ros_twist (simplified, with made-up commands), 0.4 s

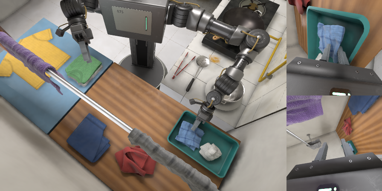R 498 -90 1162, 79 43 -43, -37 -21 -90, 45. L 593 445 816, 62 -24 -74, -69 27 -67, 24. Base. Camera 841 224 1751, -37 -9 -93, -22 98 -1

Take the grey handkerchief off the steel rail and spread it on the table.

right_twist: {linear: {x: 0.000, y: 0.000, z: 0.000}, angular: {x: 0.00, y: 0.00, z: 0.00}}
right_gripper: {position: 0.045}
left_twist: {linear: {x: -0.031, y: 0.013, z: 0.030}, angular: {x: 0.00, y: 0.00, z: 0.00}}
left_gripper: {position: 0.024}
cmd_vel: {linear: {x: 0.000, y: 0.000}, angular: {z: 0.000}}
